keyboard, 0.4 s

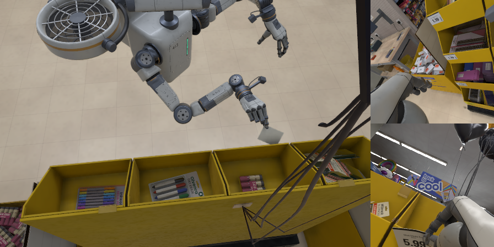R 320 919 537, 38 51 -77, 6 -84 -53, 0, tips 17 40 124, 17 50 125, 6 45 63, -10 42 56, -22 42 51. L 402 916 951, 0 100 0, -75 0 66, 96, tips 15 12 123, 21 -106 124, 4 -106 125, -13 -107 122, -28 -104 102. Camera 1323, 1 86 51, 100 -1 0

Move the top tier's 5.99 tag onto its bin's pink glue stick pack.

R> a2 r6 i1
